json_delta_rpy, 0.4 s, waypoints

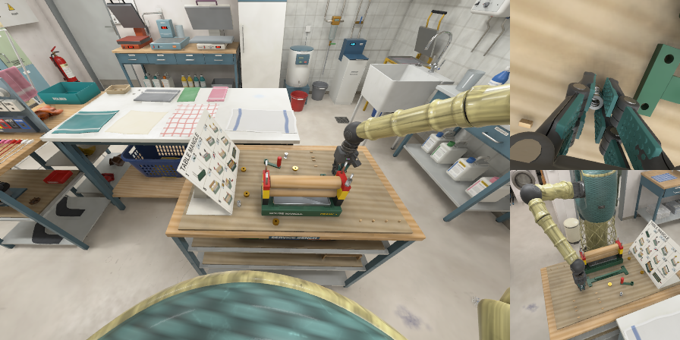R 810 -274 42, 0 0 -100, -16 99 0, 12. Base. Camera 130 13 685, 69 12 -71, 18 -98 0

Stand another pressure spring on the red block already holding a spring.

{"arm": {"position": {"x": -23.3, "y": 7.9, "z": 157.3}, "rotation": {"roll": 0.0, "pitch": -0.1, "yaw": 0.0}, "grip": 0.08}}
